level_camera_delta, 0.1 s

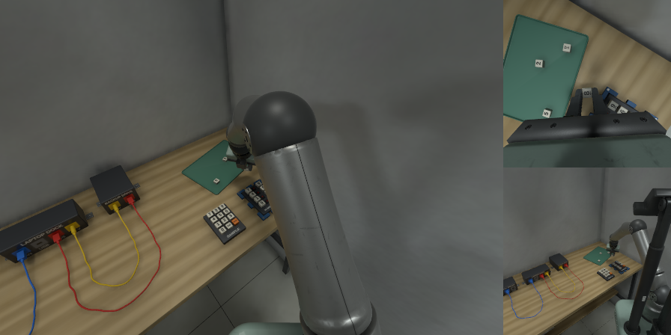R -19 611 617, 8 94 34, 97 1 -24, 18. Base. Head 0 45. Camera 683, 0 71 71, 100 0 0

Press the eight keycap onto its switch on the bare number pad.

R515502458499548499482 B500500500 E501499
